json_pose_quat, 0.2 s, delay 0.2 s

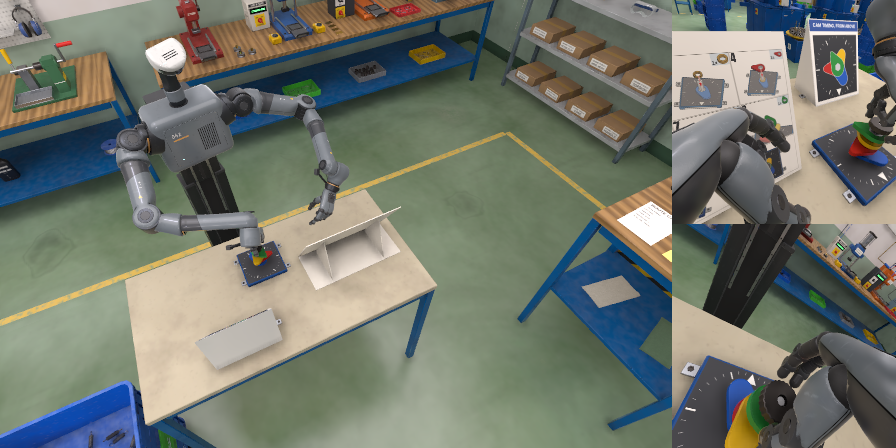R 458 3 131, 0 1 -100, -89 46 0, 57, tips 17 10 124, 27 83 125, 6 83 125, -13 40 67. L 489 268 172, -36 -56 -74, -90 41 12, 43, tips 17 -6 123, 27 -87 125, 6 -43 75, -13 -40 67. Base. Camera 1440 -242 1415, -53 35 -77, 59 81 -4
{"right": {"position": [0.458, 0.003, 0.131], "rotation": [0.004, -0.519, 0.855, 0.005], "gripper": 0.057, "thumb": [0.017, 0.010, 0.124], "index": [0.027, 0.083, 0.125], "middle": [0.006, 0.083, 0.125], "ring": [-0.013, 0.040, 0.067]}, "left": {"position": [0.489, 0.268, 0.172], "rotation": [0.328, 0.523, -0.774, 0.143], "gripper": 0.043, "thumb": [0.017, -0.006, 0.123], "index": [0.027, -0.087, 0.125], "middle": [0.006, -0.043, 0.075], "ring": [-0.013, -0.040, 0.067]}, "base": [0.000, 0.000, 0.000]}

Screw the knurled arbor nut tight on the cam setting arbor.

{"right": {"position": [0.458, 0.003, 0.132], "rotation": [0.000, -0.830, 0.557, 0.004], "gripper": 0.056, "thumb": [0.016, 0.010, 0.124], "middle": [0.006, 0.082, 0.125], "ring": [-0.013, 0.040, 0.066]}, "left": {"rotation": [0.328, 0.523, -0.774, 0.144], "gripper": 0.042, "thumb": [0.017, -0.005, 0.123], "index": [0.028, -0.087, 0.125]}}
